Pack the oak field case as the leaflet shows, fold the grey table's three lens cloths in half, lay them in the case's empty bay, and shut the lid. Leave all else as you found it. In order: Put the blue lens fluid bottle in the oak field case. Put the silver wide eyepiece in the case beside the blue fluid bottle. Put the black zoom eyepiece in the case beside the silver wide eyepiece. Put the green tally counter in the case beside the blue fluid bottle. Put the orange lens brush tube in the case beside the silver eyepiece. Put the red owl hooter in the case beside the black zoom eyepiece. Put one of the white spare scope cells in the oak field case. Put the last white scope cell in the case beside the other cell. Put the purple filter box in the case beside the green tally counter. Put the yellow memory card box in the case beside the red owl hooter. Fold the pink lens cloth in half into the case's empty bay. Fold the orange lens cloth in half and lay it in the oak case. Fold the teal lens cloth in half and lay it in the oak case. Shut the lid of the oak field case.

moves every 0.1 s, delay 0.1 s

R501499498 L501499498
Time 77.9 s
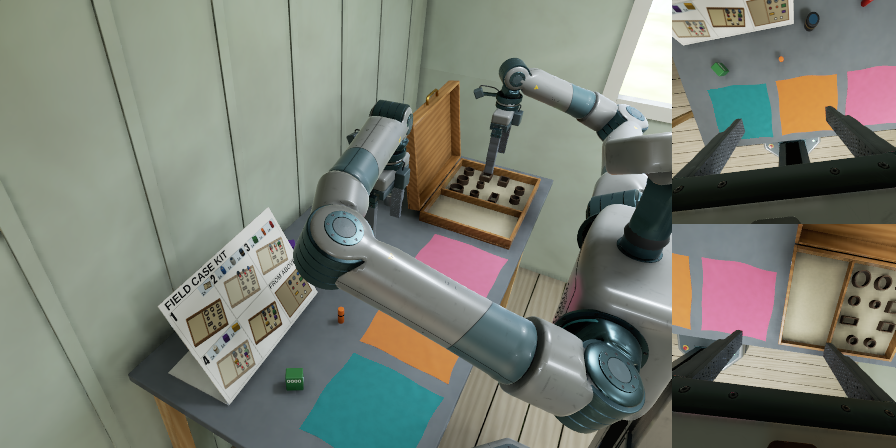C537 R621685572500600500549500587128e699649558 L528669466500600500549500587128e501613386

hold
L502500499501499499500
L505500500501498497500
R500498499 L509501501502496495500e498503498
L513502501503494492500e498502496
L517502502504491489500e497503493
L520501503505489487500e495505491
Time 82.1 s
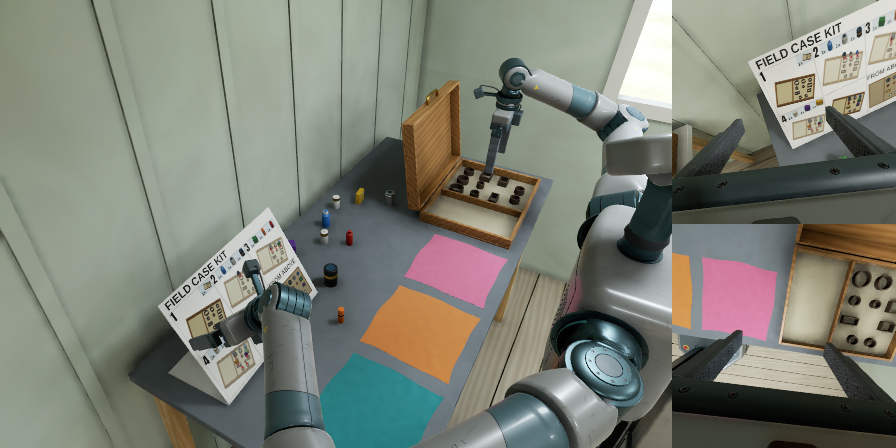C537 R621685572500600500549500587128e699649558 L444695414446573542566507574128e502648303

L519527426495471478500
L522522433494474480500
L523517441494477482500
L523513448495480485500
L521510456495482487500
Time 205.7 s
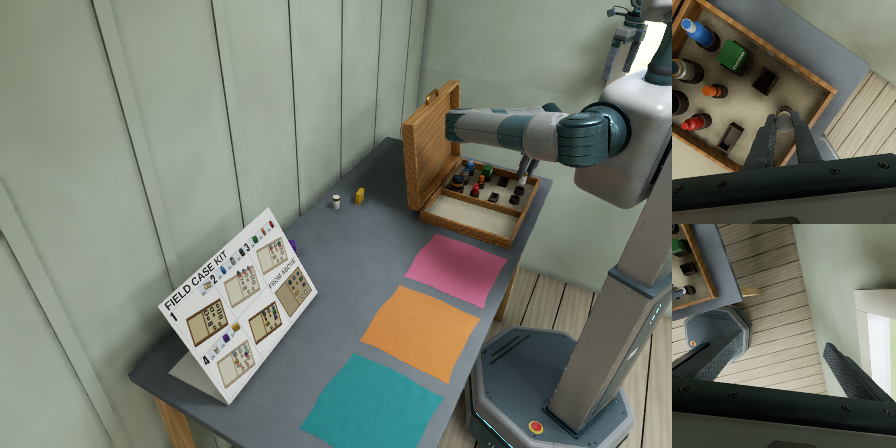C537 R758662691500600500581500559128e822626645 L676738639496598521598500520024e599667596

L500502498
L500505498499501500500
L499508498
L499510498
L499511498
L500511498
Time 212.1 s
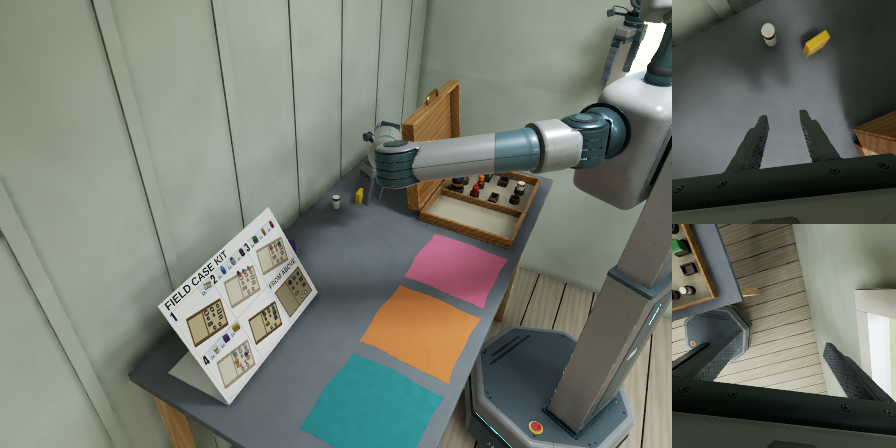C537 R758662690500600500581500559128e822627645 L529732591487598515573500569049e538644499

L455505541501497501500
L460507539
L464509536501498501500
L470512530
L475515524500499501500
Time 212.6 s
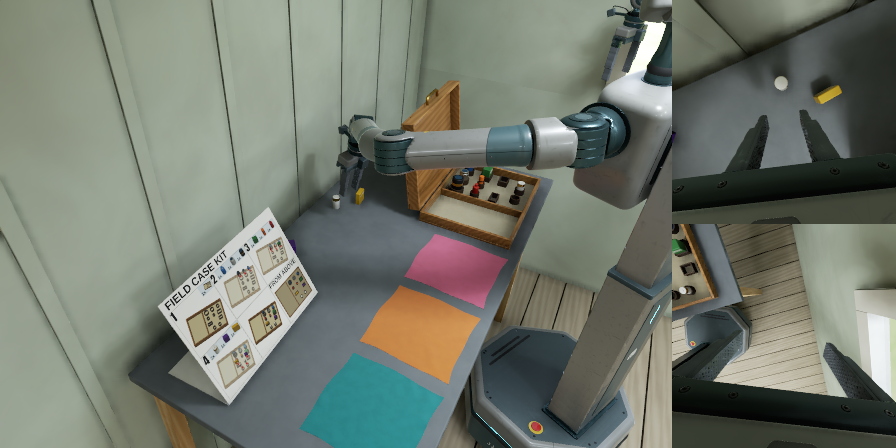C537 R758662691500600500581500559128e823627645 L511735608486598514570499571049e538646518

L481517518500499501500
L486516513
L491513508
L494509505
hold
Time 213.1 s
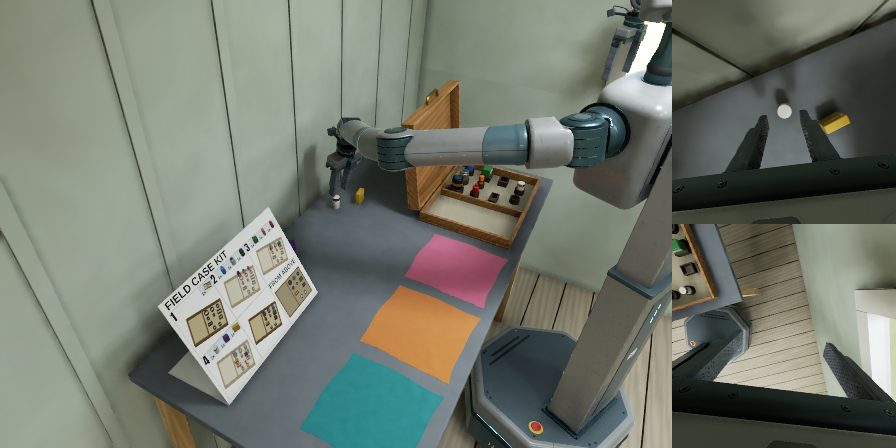C537 R758662691500600500581500559128e823627645 L503741616486598514569500572049e541651530

hold
hold
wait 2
L500501499
L500503499
L500507500
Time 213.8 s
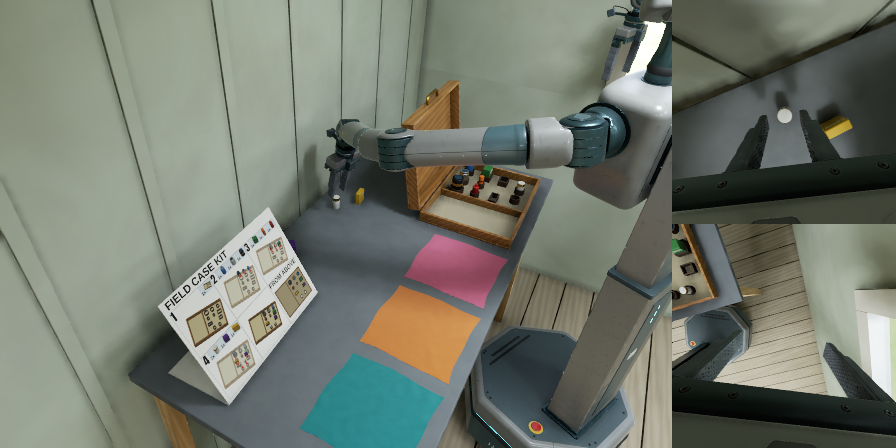C537 R758662691500600500581500559128e823627645 L502743617485598514569500572049e542652531

L500510500500500500497
L499514501
L499517501
L499516501
L499514500e505506507
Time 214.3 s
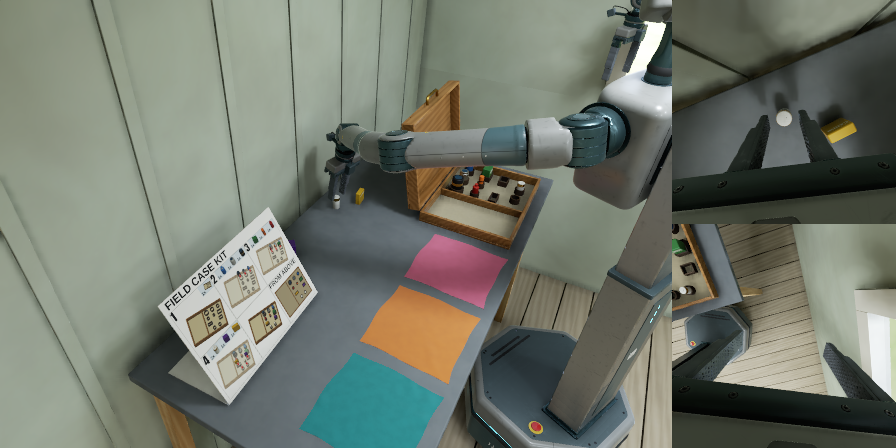C537 R758662691500600500581500559128e823627645 L502747618485598514569500572046e543655533

L500511500
L500508499
hold
L500501499
hold
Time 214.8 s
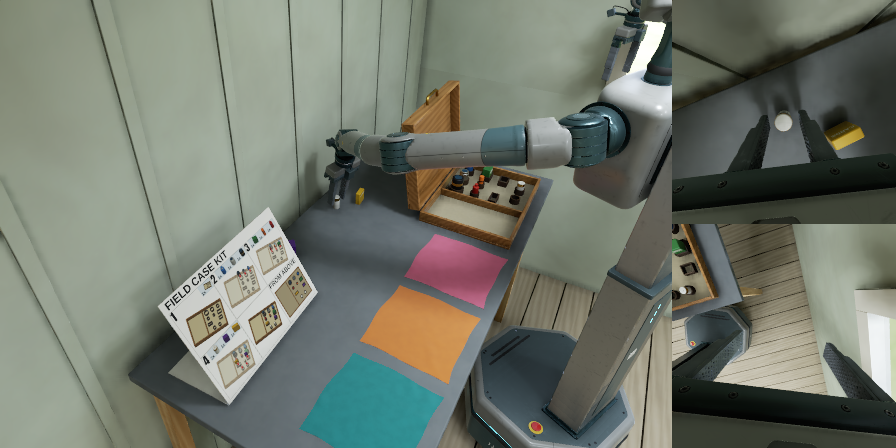C537 R758662691500600500581500559128e823627645 L501752618485598514569500572046e544657535

L500499499501500500496
hold
L500499498501500500496
hold
L500499499500500500496
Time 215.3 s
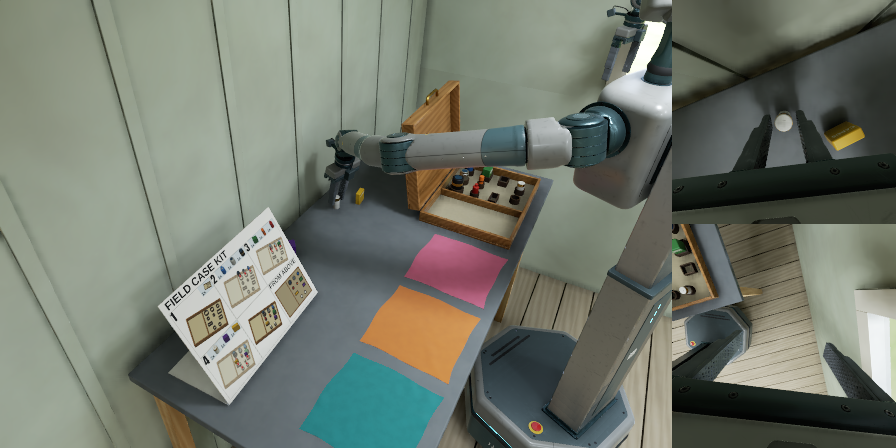C537 R758662691500600500581500559128e823627645 L501752618485598515569500572038e544657534

hold
L501499499500500500496
hold
L500499499500500500496
L500499499
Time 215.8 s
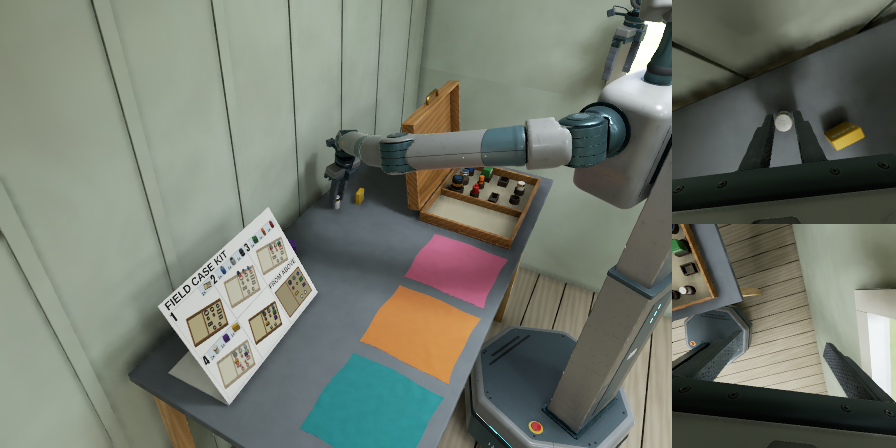C537 R758662691500600500581500559128e823627645 L501752618485598515569500572030e544657534

L500499499500500500496
hold
L500499499500500500496
hold
L500499499500500500496
hold
L500499499500500501505
hold
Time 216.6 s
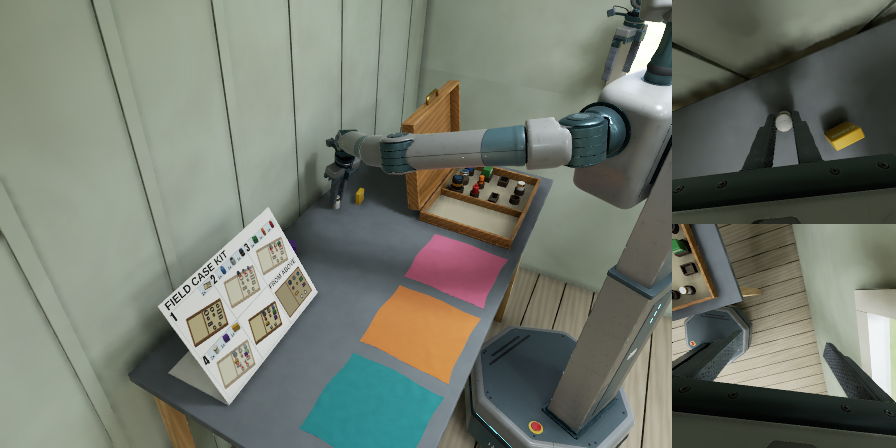C537 R758662691500600500581500559128e823627645 L501752618485598514569500572024e544657535

hold
hold
L501496498
L501491498
L501483498
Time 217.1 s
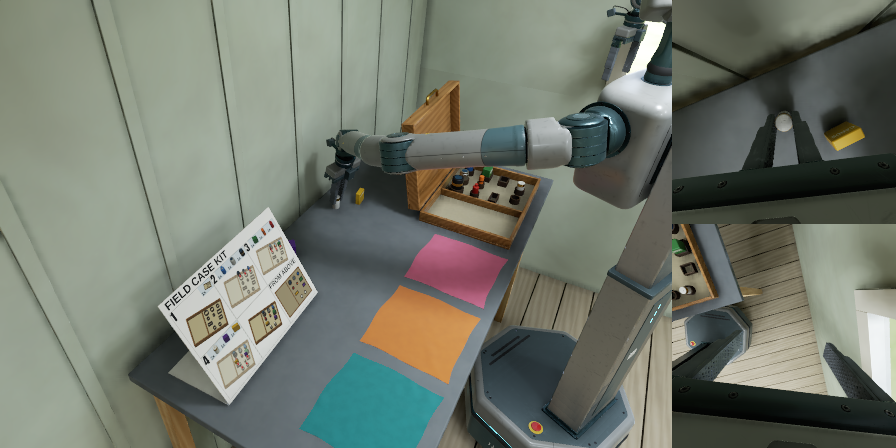C537 R758662691500600500581500559128e823627645 L501752618485598514569500572024e544657535

L501475498
L503466496
L506459493
L514457484500501499500e490475475
L524460474e489475464
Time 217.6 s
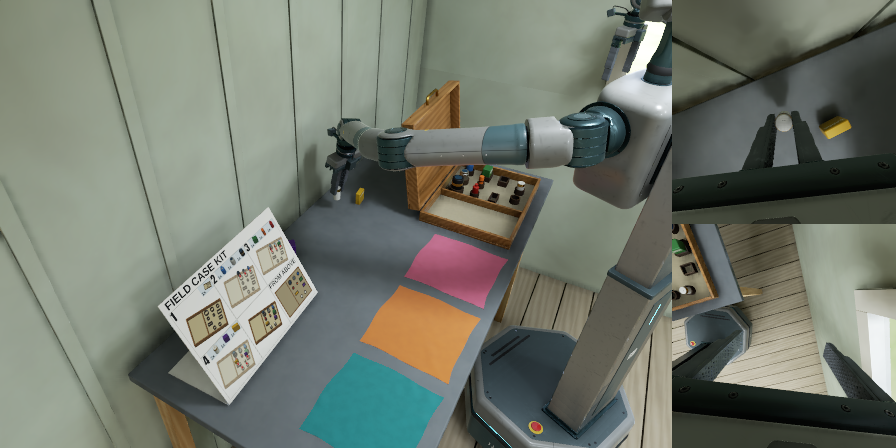C537 R758662691500600500581500559128e823627645 L502740617484598514569501572024e542652530

L532472463500502499500e490481453
L539484456500503499500e492487450
L543494453500503499500
L546499453500503499500
L548500454500504499500
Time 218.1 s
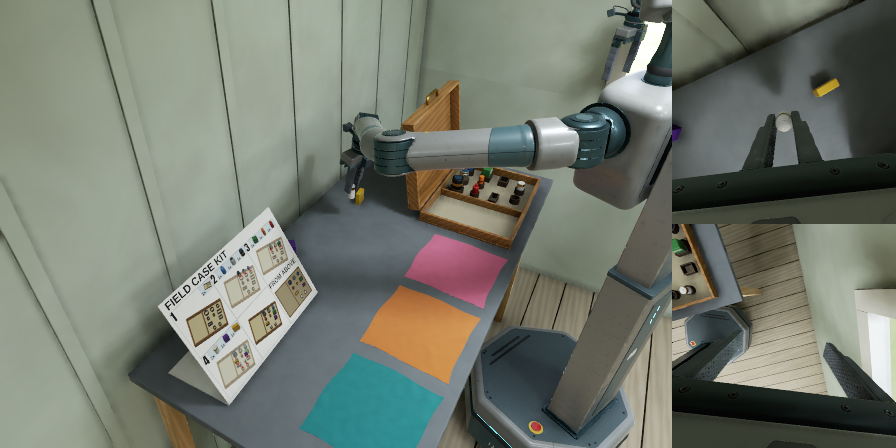C537 R758662690500600500581500559128e823627645 L516731602484598515572500570024e538644511

L550501456499504499500
L551501458499505499500
L553501461499505499500e503497467
L554501462500505499500e504498470
L556501464500506499500e504498474
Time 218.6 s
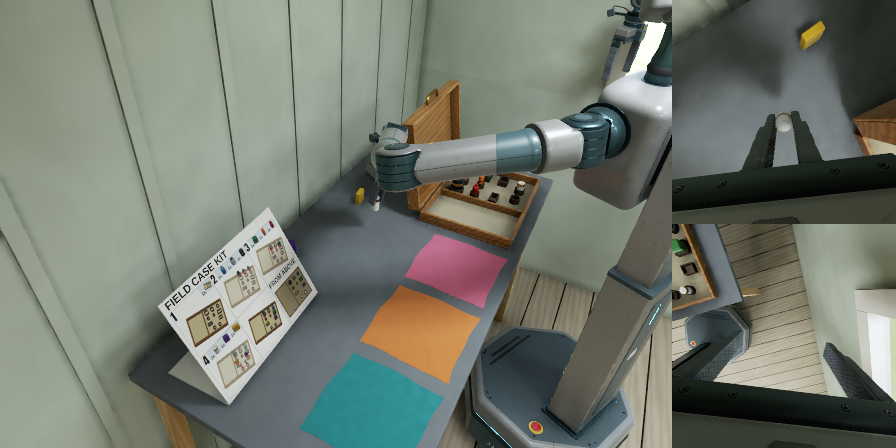C537 R758662690500600500581500559128e823627645 L537731585485598516576501565024e538643493

L558501468500506499500
L559501473500507499500
L561500480499507499500
L563500487499507499500
L564500496500507499500
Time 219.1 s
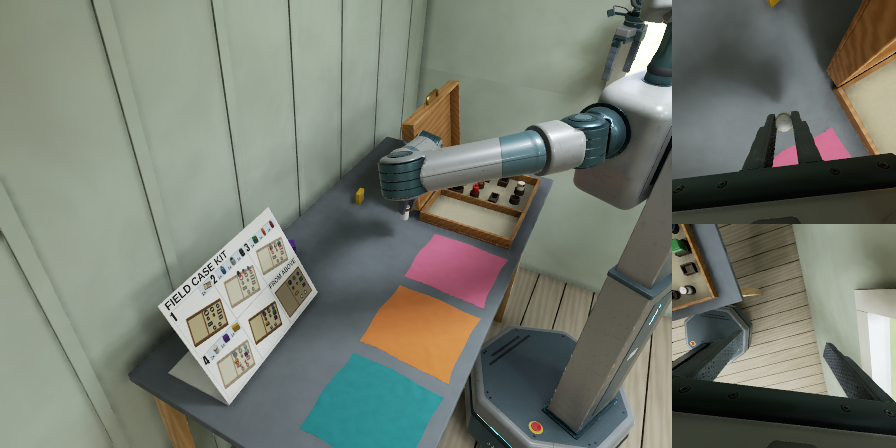C537 R758662690500600500581500559128e822627645 L560731573487598517581500558024e539643484

L564500504500508499500e497511537
L563499512500508499500
L562499519500508500500
L560499525500508500500
L558499529500507500500e504518573
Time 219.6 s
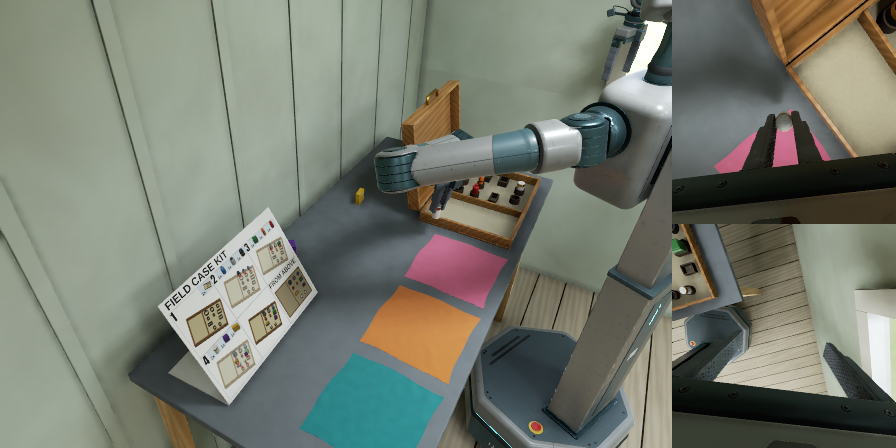C537 R758662691500600500581500559128e823626645 L586732577489598518587500549024e538649499

L556498532500507499500e509516575
L555498533500507499500e514514576
L555498533500508499500e519514575
L554498533501508500500e523513573
L555498533501508500500e528513572
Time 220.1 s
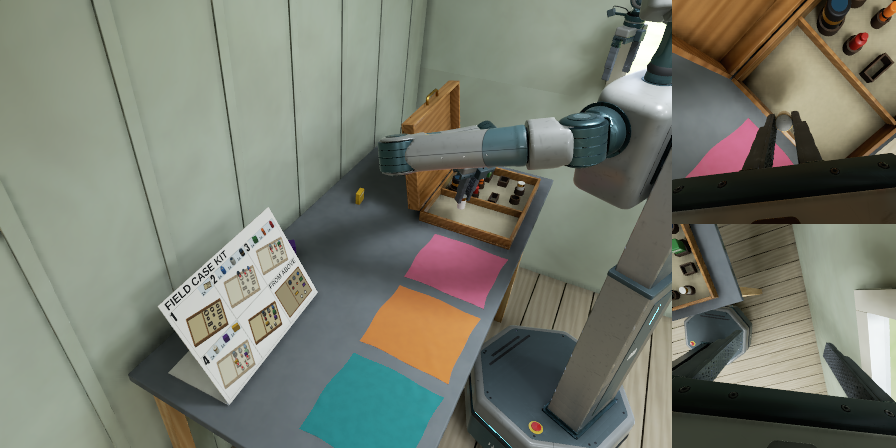C537 R758662691500600500581500559128e823627645 L610731590492598519592500540024e542656530

L555498533501507500500e532513569
L555498532501507499500e536511566
L555499532500506499500e538508563
L555499531500507499500
L556498531500506500500
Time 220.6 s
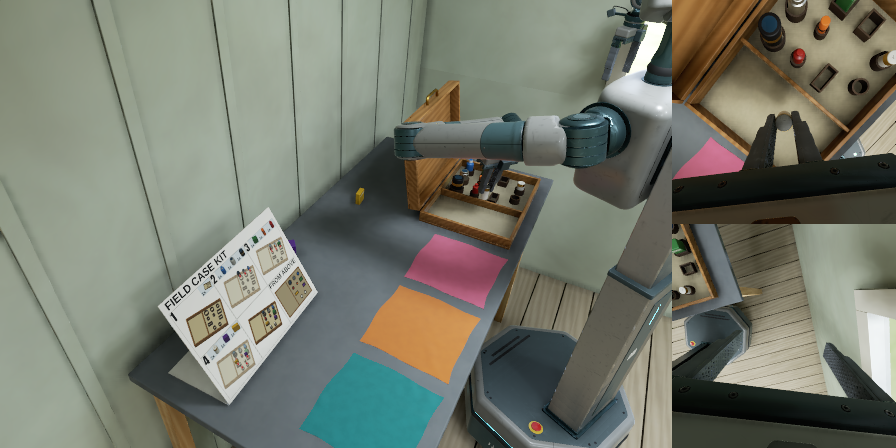C537 R758662691500600500581500559128e823627645 L632731604494598520595500530024e555660559

L556498530501506500500
L555498529501505500500
L551499526501505500500
L546501523501505499500
L538505520e534504527
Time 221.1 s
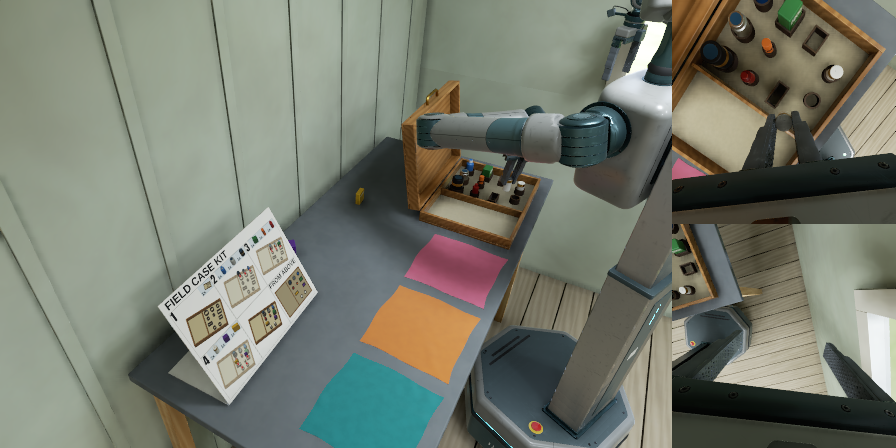C537 R758663691500600500581500559128e823627645 L655731617495598520597500523024e574664580

L531509517501503499500
L523513512
L516514508
L509512504
L505509502
